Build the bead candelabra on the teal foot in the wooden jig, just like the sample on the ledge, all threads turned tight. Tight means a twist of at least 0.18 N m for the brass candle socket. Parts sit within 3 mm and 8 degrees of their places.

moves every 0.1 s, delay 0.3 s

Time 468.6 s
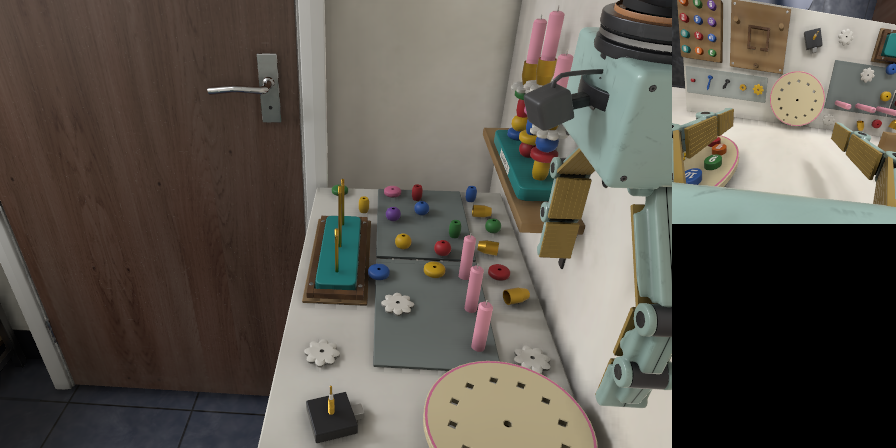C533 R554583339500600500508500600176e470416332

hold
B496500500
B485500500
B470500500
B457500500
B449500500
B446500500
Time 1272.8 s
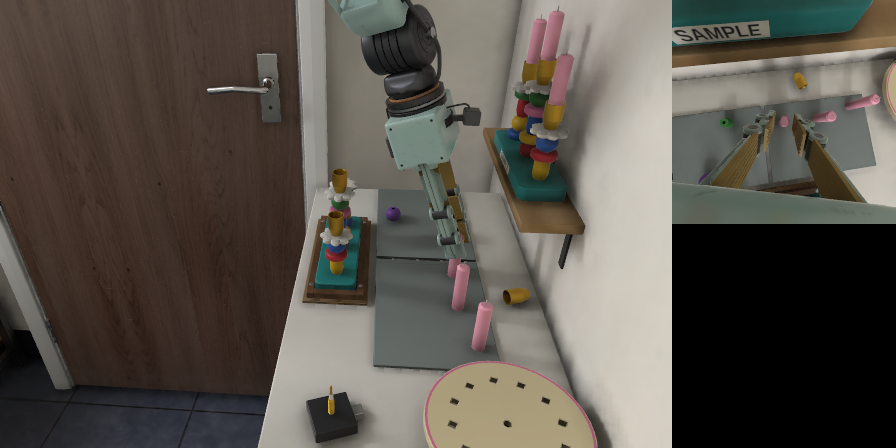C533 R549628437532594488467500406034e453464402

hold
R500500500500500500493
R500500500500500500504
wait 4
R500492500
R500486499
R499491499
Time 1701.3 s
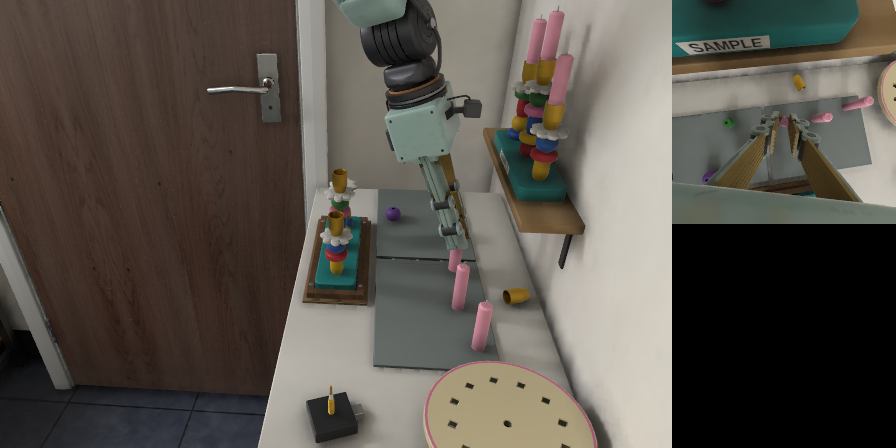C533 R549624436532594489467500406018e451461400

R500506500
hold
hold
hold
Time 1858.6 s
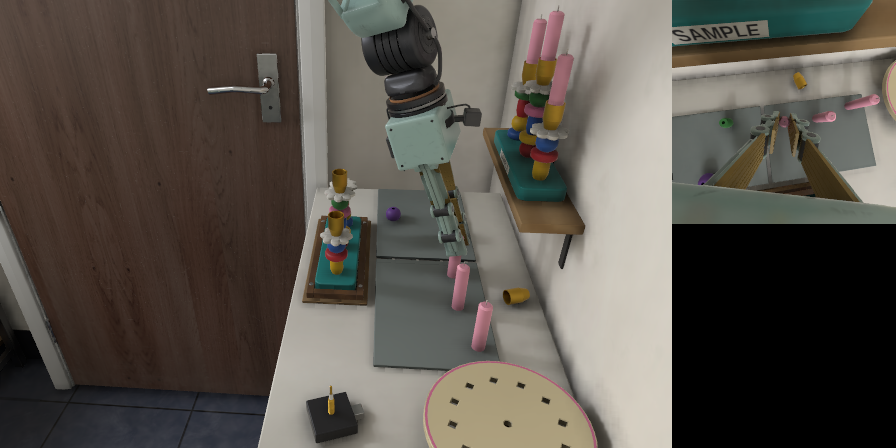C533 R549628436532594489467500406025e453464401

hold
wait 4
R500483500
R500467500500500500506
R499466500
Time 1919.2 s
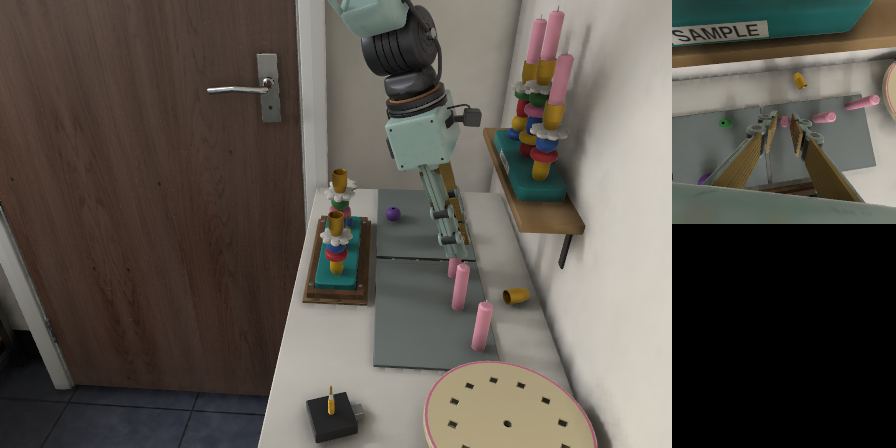C533 R550628436532594489467500406030e453464401

R500483500
R500467500500500500506
R499466500
R500480500
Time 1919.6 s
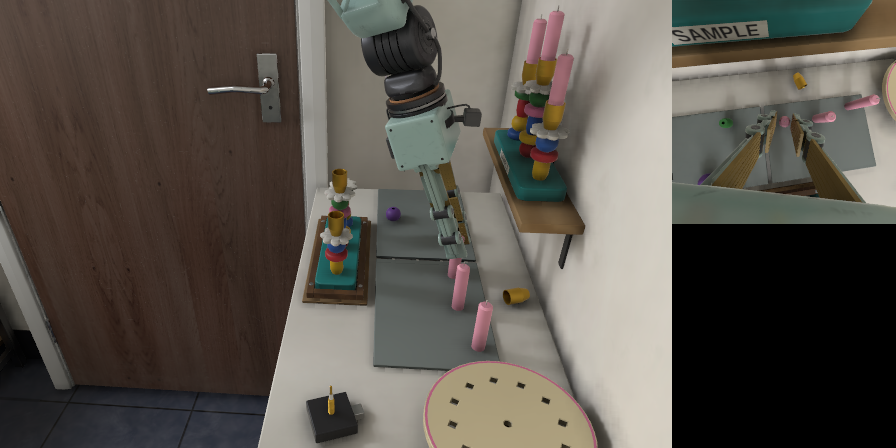C533 R550626436533594488467500406030e452462401

R500493500
hold
hold
hold
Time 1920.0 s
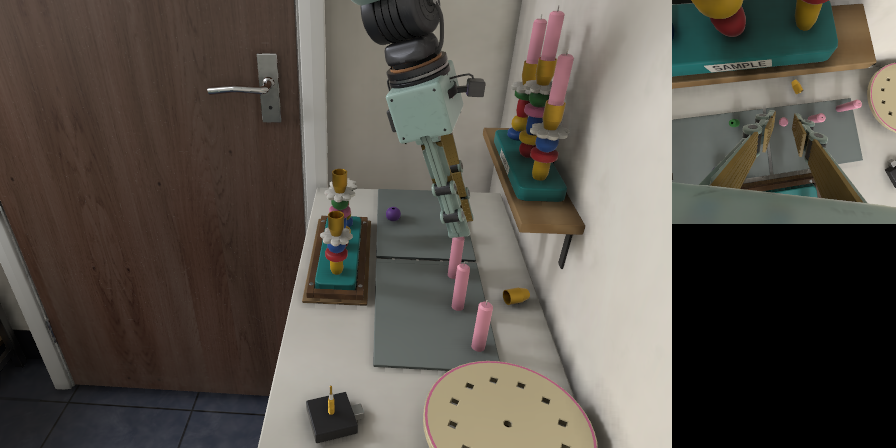C533 R549615436532594489467500406036e449456399

hold
hold
R500516500
R500530500
R501533500
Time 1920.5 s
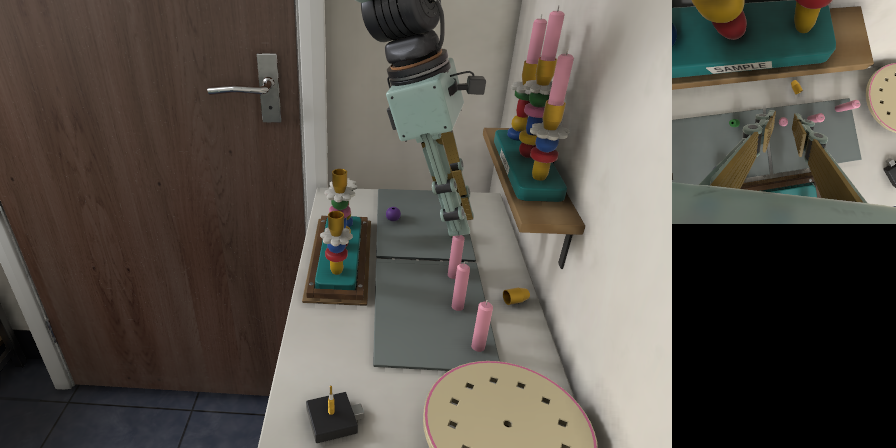C533 R549616436532594489467500406036e449456399

R500522499
R500510500
hold
hold
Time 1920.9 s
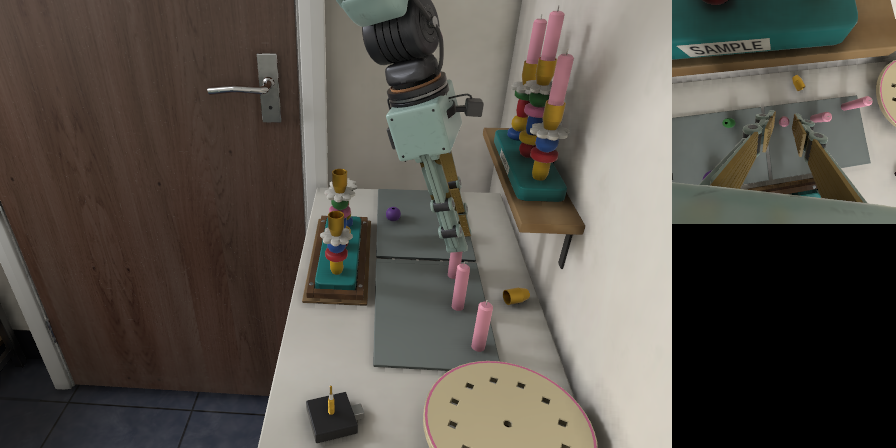C533 R550626436532594488467500406036e452463401

R500499500500500500478
hold
hold
hold
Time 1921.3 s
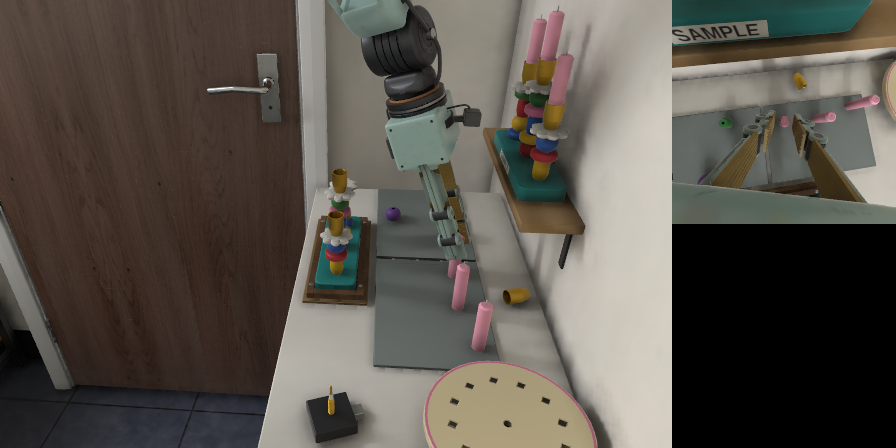C533 R550628436533594488467500406036e453464401

hold
hold
hold
R500500500500500500493
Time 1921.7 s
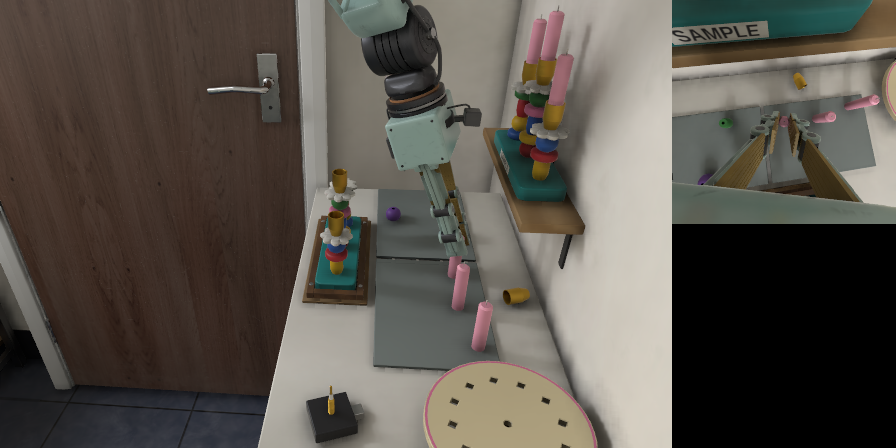C533 R550628436532594488467500406018e453464401

R500500500500500500504
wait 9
R500491500
R500484500
R499490500
R500504500
R501512500
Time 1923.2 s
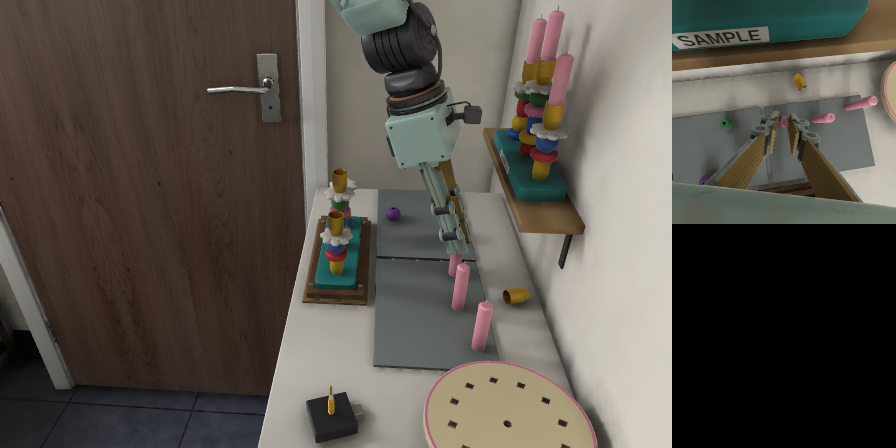C533 R550624436533594488467500406018e452462401

R500510500
R500506500
hold
hold
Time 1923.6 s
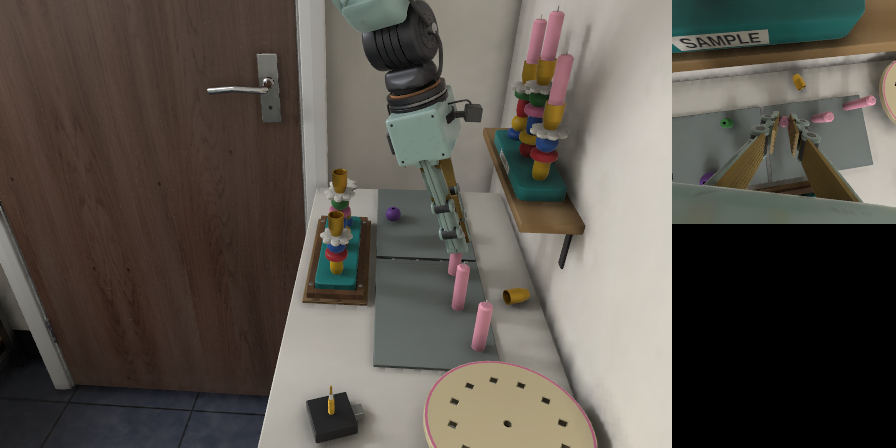C533 R550627436532594488467500406018e453464401

R500500500
R500501500500500500511
hold
hold
hold
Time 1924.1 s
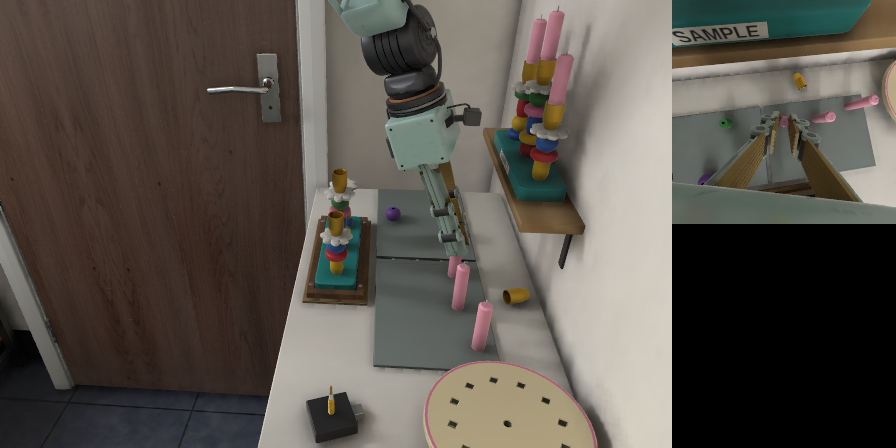C533 R550628436532594488467500406018e453464401

hold
hold
hold
hold
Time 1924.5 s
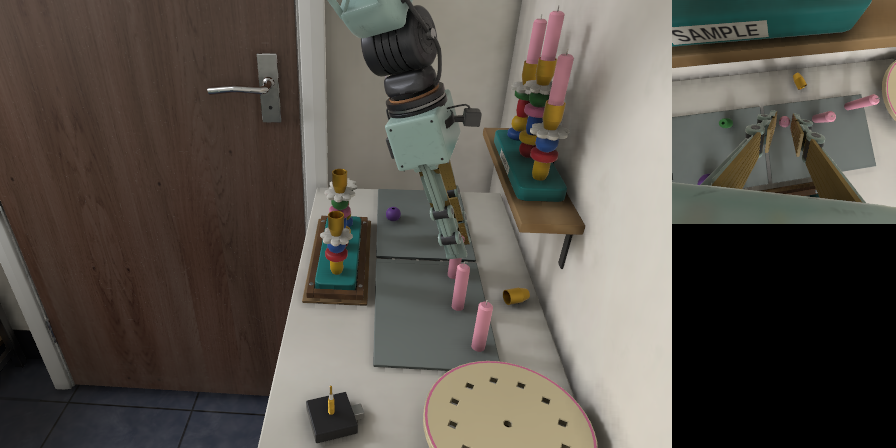C533 R550628436533594488467500406030e453464401

hold
R500483500
R500467500500500500506
R499466500
R500481501
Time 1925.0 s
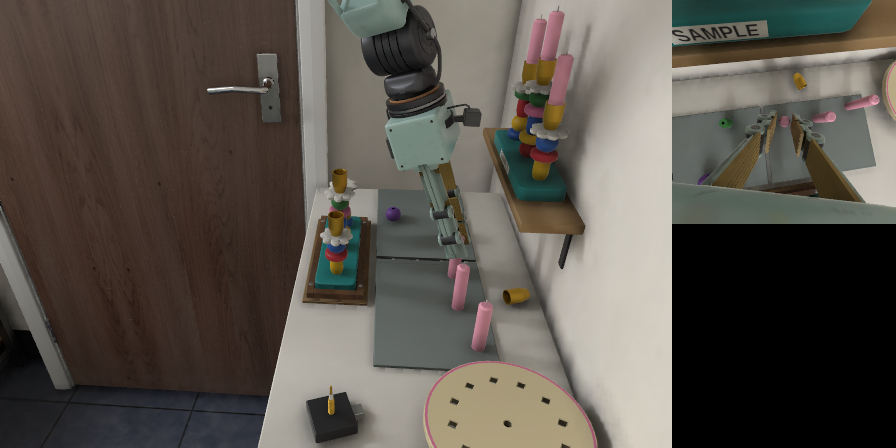C533 R549628436532594488467500406030e452462401

R500494500
hold
hold
hold
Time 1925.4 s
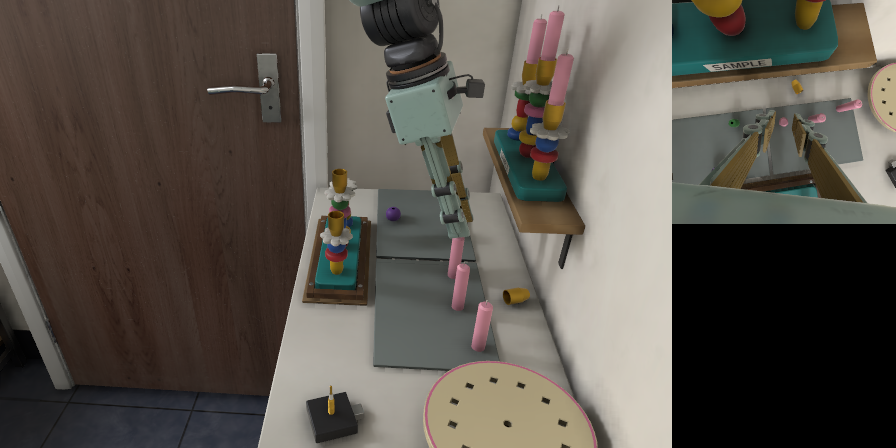C533 R549616436533594489467500406036e449456399

hold
hold
R500515500
R500529500
R501532500
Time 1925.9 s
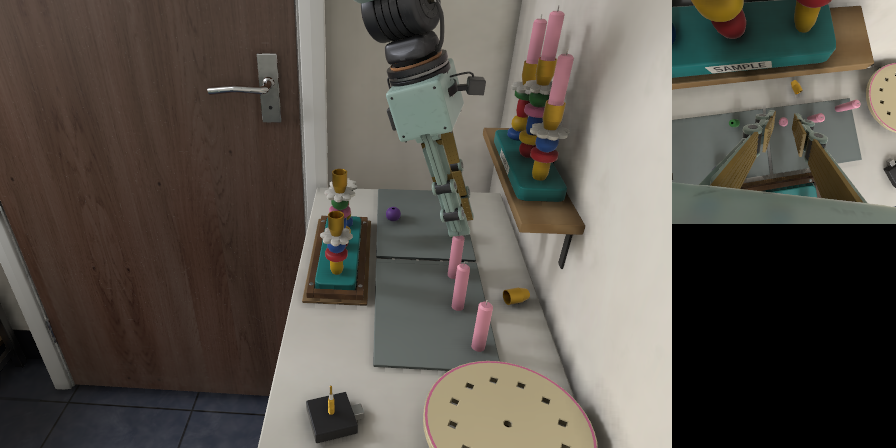C533 R549616436532594488467500406036e449456399

R500522500
R500510500501500500500
hold
hold
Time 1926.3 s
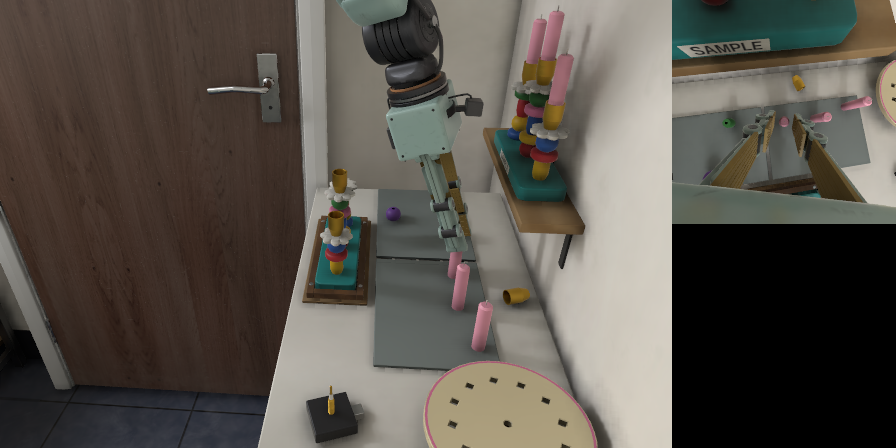C533 R550626436532594488467499406036e452463401

R500500500500500500478
hold
R500500500
hold
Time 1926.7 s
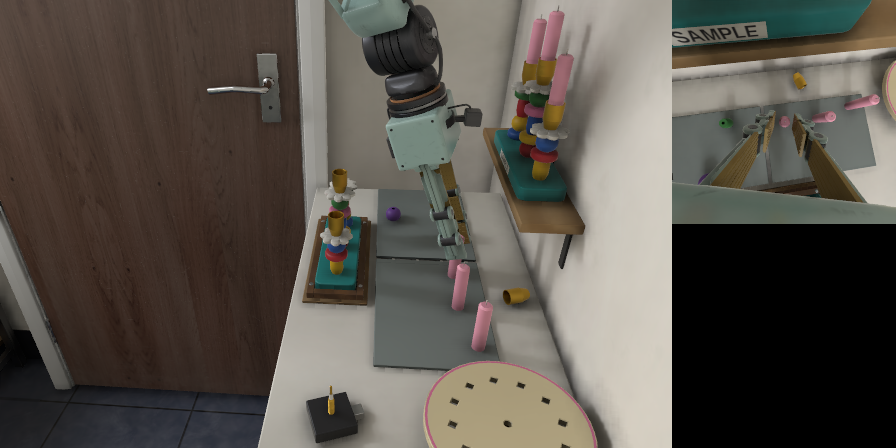C533 R550628436532594489467500406036e453464401

hold
hold
R500500500500500500493
R500500500500500500504
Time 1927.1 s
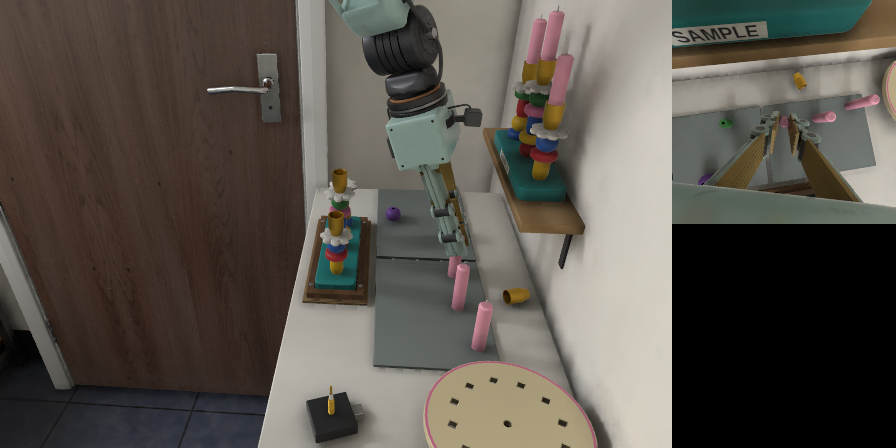C533 R550628436532594489467500406019e453464401

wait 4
R500491500
R500484500
R499490500
R500504500
R501511500
R500510500
